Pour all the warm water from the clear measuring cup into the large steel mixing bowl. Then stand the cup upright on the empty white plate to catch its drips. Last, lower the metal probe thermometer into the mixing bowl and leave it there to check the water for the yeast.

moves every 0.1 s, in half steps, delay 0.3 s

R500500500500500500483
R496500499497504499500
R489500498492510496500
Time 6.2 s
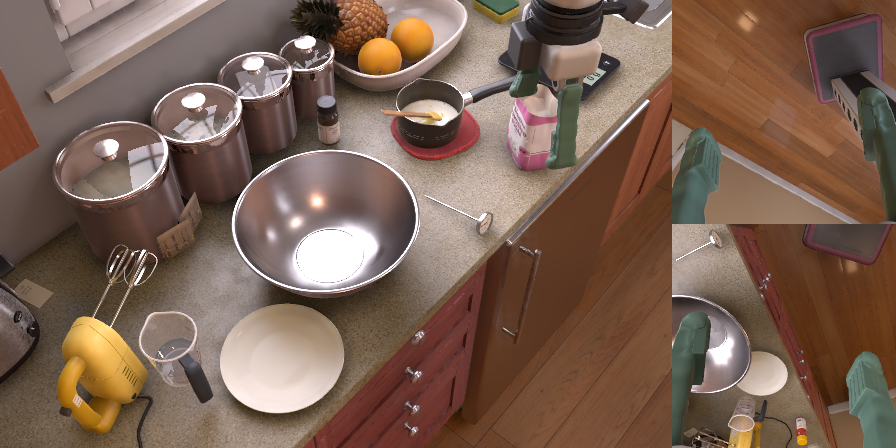C550 R547639396500600500518500402100e580564442 L569639256500600500482500598100e617561229

R479502495487516494500
R471504491483522493500
R464502489478528493500
R457502487473532490500
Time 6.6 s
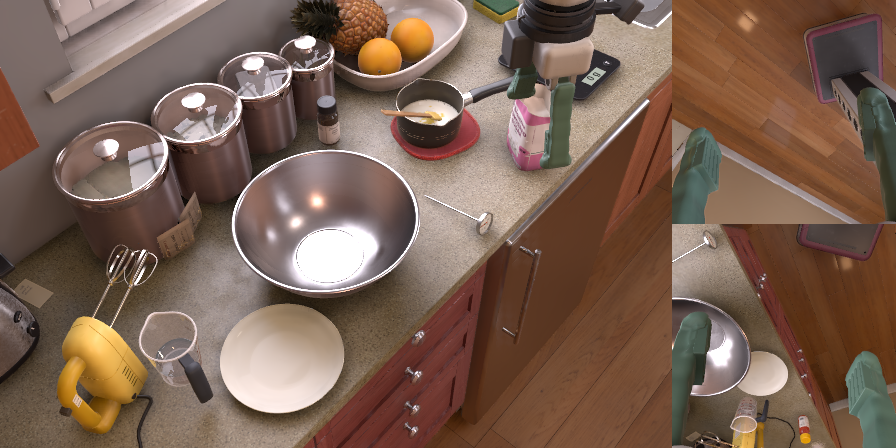C550 R545639396502600496513495401097e579565443 L569639256500600500482500598100e617561229

R456502488470534492500
R456502488470536492500
R456502488470536492500
R454502490470536493500
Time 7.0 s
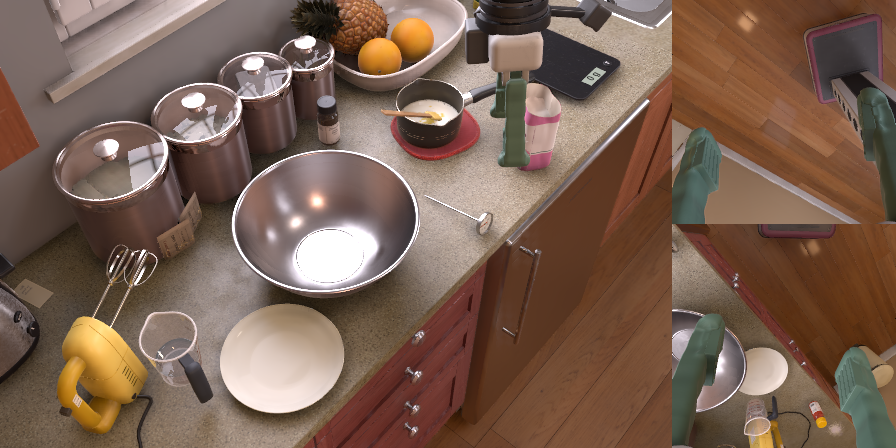C550 R537640393506597477489478403083e576567444 L569639256500600500482500598100e617561229

R455500492470538493500
R458498494470538492500
R458498494470536493500
R456500496471536495500
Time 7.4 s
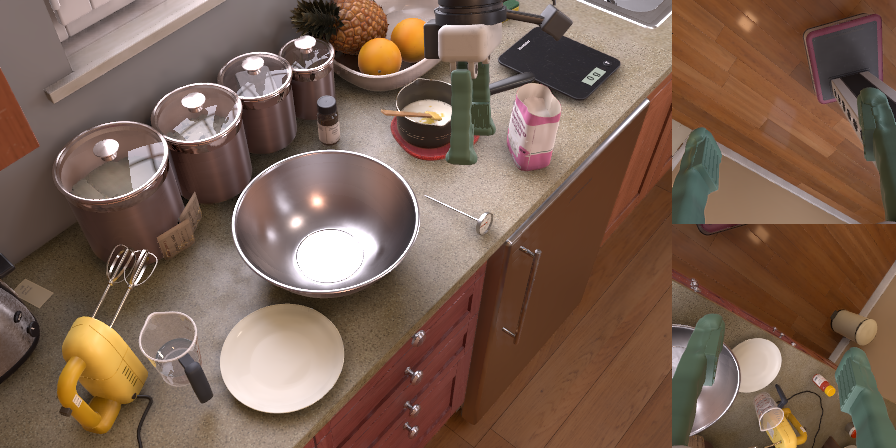C550 R527640391502588453462458418083e574573447 L569639256500600500482500598100e617561229

R457498498471538495500
R460496499470538493500
R462496501471536495500
R463496502471538495500
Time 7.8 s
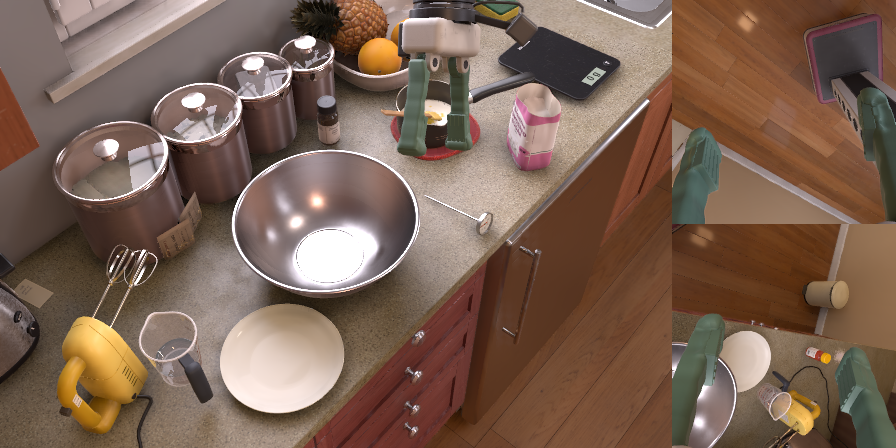C550 R517640390491576435439444444083e574577449 L569639256500600500482500598100e617561229

R465496504471538495500
R465494504472538497500
R468494505473538497500
R470494506473540497500
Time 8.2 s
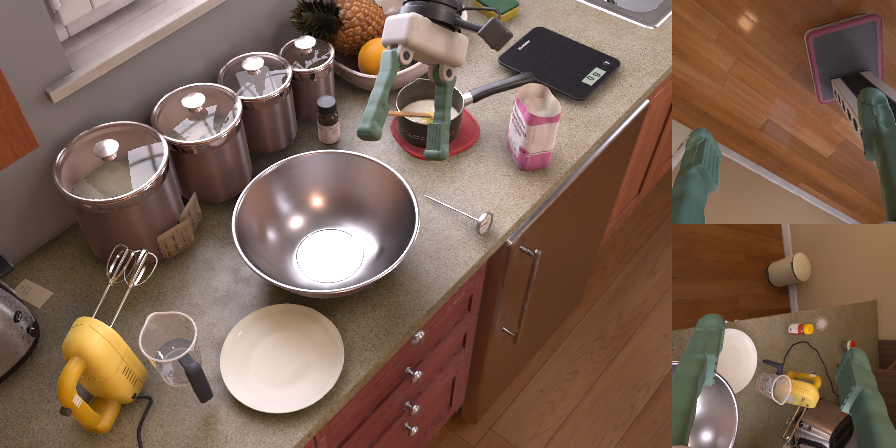C550 R509639391474560425424439478083e576583452 L569639256500600500482500598100e617561229

R470494506473540497500
R471494508473540497500
R470494511473540497500
R470494511473540497500
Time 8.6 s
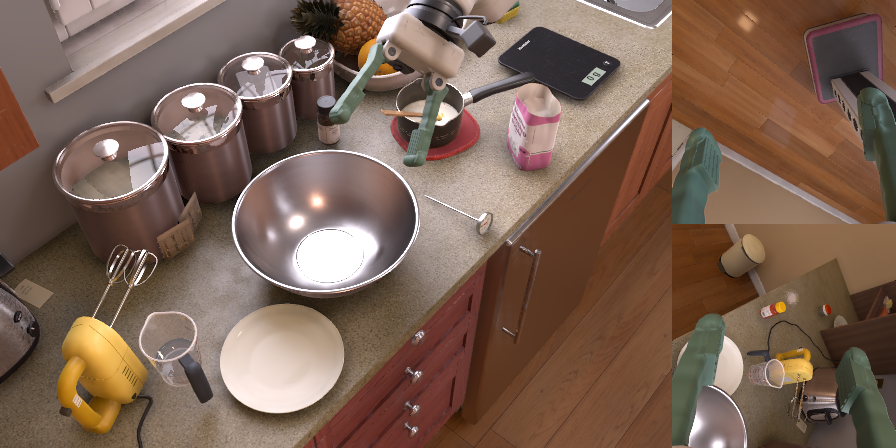C550 R501637392452545425421440514083e580591456 L569639256500600500482500598100e617561229

R471498508475540496500
R468498507475540494500
R461500505475540494500
R459502504475542494500
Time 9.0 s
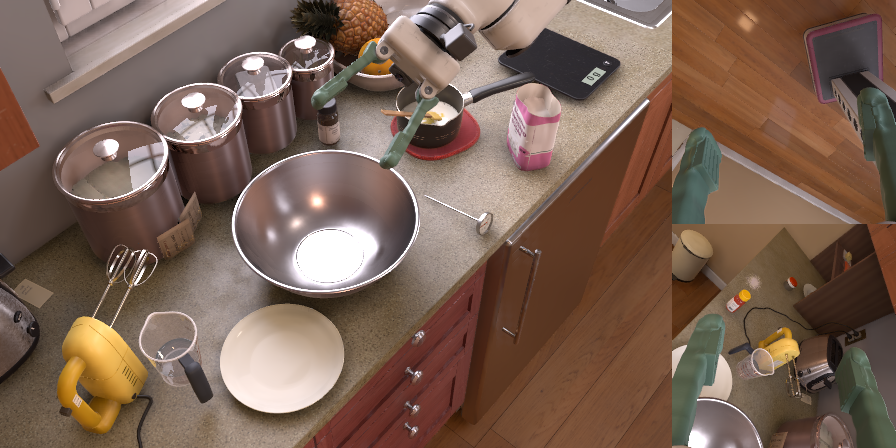C550 R495636394432532434429449549083e586604459 L569639256500600500482500598100e617561229

R456506501476542491500
R452508496475542490500
R448510491475542490500
R447512487476542487500
